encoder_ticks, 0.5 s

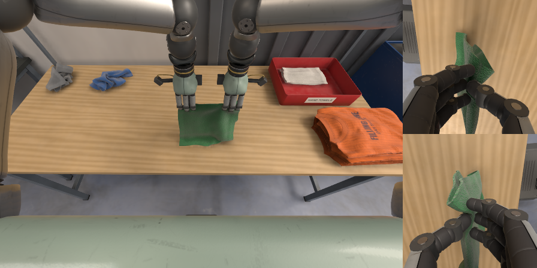R joints 113 22 -115 96 -72 20 -17, 548 -107 1035, 0 1 -100, -100 0 0, 2, tips 0 -7 143, 23 5 144, 0 13 147, -23 6 145. L joints 113 13 -115 91 -70 22 -14, 548 52 1034, 0 0 -100, 100 -2 0, 0, tips 0 5 142, 23 -3 144, 0 -11 147, -23 -4 144. Torso joints 781. Base. Head 0 57. Camera 127 0 1494, 54 0 -84, 0 -100 0
3335,2296,742,3141,1232,2271,1855,2,0,-7,143,23,5,144,0,13,147,-23,6,145,3335,2197,738,3087,1251,2297,1888,0,0,5,142,23,-3,144,0,-11,147,-23,-4,144,781,0,0,2048,2048,2700

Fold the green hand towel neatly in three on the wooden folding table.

3416,2259,699,3075,1236,2370,1816,0,0,-1,139,23,4,144,0,3,144,-23,3,144,3402,2167,713,3022,1241,2388,1844,0,0,0,140,23,-3,144,0,-3,143,-23,-3,144,781,0,0,2048,2048,2700
